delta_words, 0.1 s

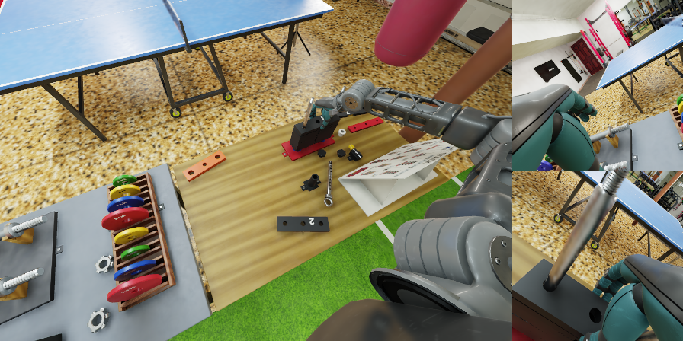R 263 597 585, 1 100 -2, -44 2 90, 50, tips 16 14 125, 24 79 125, 6 79 125, -10 43 55. L -481 393 -69, -27 92 28, 65 39 -65, 96, tips 15 12 123, 21 -106 124, 4 -106 125, -13 -107 122. Base. Head -45 60. Camera 759, 0 87 50, 100 0 0

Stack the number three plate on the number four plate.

R down 4 away 1 tipaway 0 close 15t504543486i498477495m499477493r500499500 L away 1 tipaway 0 B500500500 E500500
